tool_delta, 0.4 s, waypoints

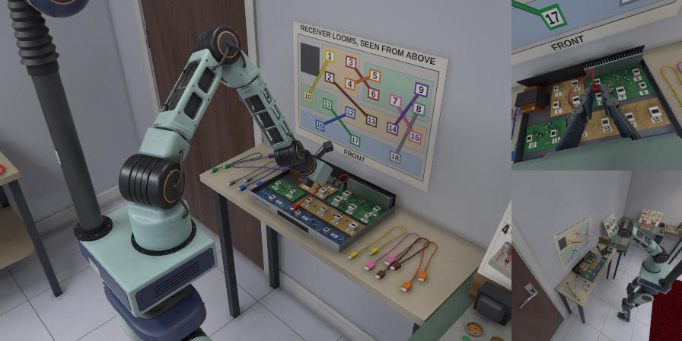R 195 894 1271, 52 71 47, 66 0 -75, 18. Base. Camera 991, -3 55 84, 100 6 0

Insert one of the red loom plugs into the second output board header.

R487500513500500500482 B500500500
